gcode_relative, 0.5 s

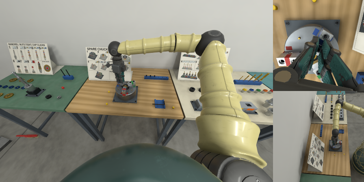R 697 -46 990, 0 0 -100, 81 -59 0, 11. Base. Head -15 45. Camera 129 -21 1427, 68 -18 -71, -26 -97 0

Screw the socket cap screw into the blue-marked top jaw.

G91 G1 X-0.1 Y-0.2 Z-0.7 A-0.1 B0.1 C8.3 S0.0
